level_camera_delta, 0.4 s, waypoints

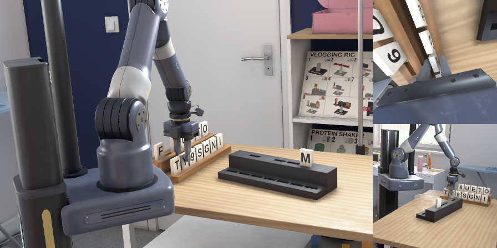R -53 609 1929, 0 100 -1, 85 0 -53, 26. Base. Camera 1472, -2 25 97, 100 7 0

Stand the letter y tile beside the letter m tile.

R500503501500500500474 B500500500
